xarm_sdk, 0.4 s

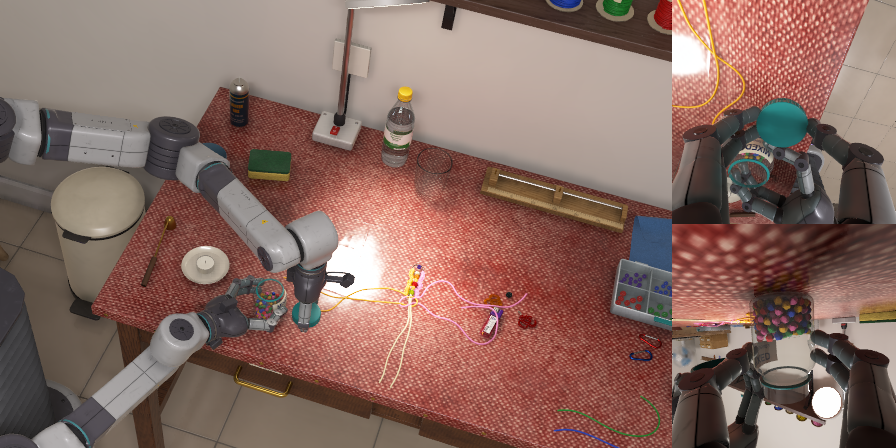R 643 283 55, 48 82 -31, -86 51 0, 57, tips 0 -37 145, 12 37 147, -12 37 147. L 730 258 88, 1 0 -100, 18 -98 0, 47, tips 0 32 145, 12 -33 146, -12 -32 147. Camera 993 -781 1662, -14 62 -77, 95 30 7
right.set_servo_cartesian([642.7, 283.1, 54.9, 179.7, 72.0, -120.9])
right.set_gripper_position(387)
right.move_thumb(0.0, -37.3, 145.0)
right.move_index(11.5, 37.0, 146.5)
right.move_middle(-11.5, 37.5, 146.6)
left.set_servo_cartesian([729.6, 257.8, 88.0, 179.7, -0.3, 10.6])
left.set_gripper_position(317)
left.move_thumb(0.0, 31.6, 145.1)
left.move_index(11.5, -32.8, 146.4)
left.move_middle(-11.5, -32.3, 146.5)

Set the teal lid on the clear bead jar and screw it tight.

right.set_servo_cartesian([642.8, 283.5, 53.9, 179.7, 71.9, -120.9])
right.set_gripper_position(289)
right.move_thumb(0.0, -7.9, 136.3)
right.move_index(11.5, 13.1, 140.7)
right.move_middle(-11.5, 13.7, 140.8)
left.set_servo_cartesian([672.4, 277.6, 130.6, 179.7, -0.1, 10.6])
left.set_gripper_position(217)
left.move_thumb(0.0, 3.2, 135.2)
left.move_index(11.5, -9.9, 140.5)
left.move_middle(-11.5, -9.3, 140.5)
